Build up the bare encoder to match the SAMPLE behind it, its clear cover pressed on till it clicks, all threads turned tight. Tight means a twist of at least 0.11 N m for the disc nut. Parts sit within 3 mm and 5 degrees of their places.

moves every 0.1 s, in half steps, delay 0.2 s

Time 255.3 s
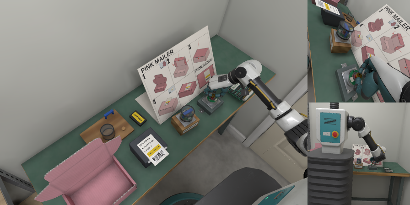C557 R571712397501600499403501526004t517533606i518560607m506543568r490540561l479540555e624663322

R501496496502604501500t502509496m500500497r500501497l500500498
R500496496502606501500
R500496496501610498500
R500498496501616498500t503509496m500501498r499501499l500501499
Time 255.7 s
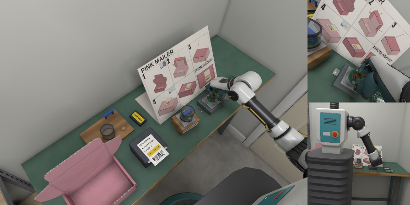C557 R572712396499600499443500582004t517533606i519560607m506543565r490541558l479541552e625670308

R500498496501622498500
R498496495501626498500
R498496495501626496500m500501500r500502499
R497496497500628496500
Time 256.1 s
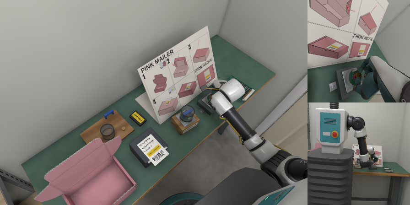C557 R572712396499600499521501598004t518533606i519560607m506544563r490542557l478541551e604678300

R497496497499626497500
R496496499501626498500
R496496499501624498500
R497494497499588497500
